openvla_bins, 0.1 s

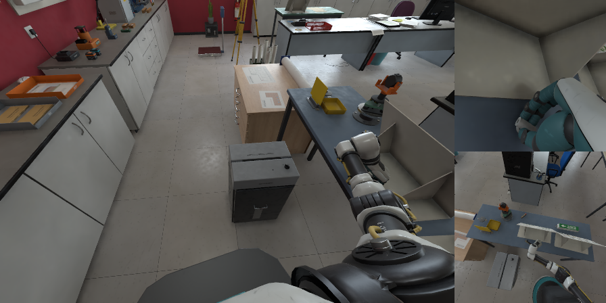R 603 127 757, 0 66 75, 89 34 -31, 8, tips 15 36 124, 23 59 126, 6 59 125, -10 40 61, -21 40 55. Base. Camera 674, 0 -66 -75

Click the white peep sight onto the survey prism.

128 123 122 128 128 128 0 128 128 128 128 128 128 128 128 128 128 128 127 128 128 127 128 128 128
